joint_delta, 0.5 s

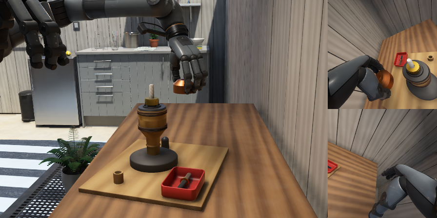R joints 100 50 -55 97 -104 99 -114, 506 10 351, 0 0 -100, 100 0 0, 96, tips 17 -13 122, 29 106 123, 6 107 125, -18 107 121. L joints 79 110 -79 92 131 -61 -42, 522 512 218, 0 1 -100, -82 58 0, 51, tips 16 -15 124, 27 -82 125, 6 -82 125, -15 -76 121. Torso joints 640. Base. Camera 914 -341 398, -45 85 -25, 89 46 -2

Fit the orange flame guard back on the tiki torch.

R500501500501500500501500t500500500 L554642518749342550858486t502485498i499512499m500505499r500500500 B500500500
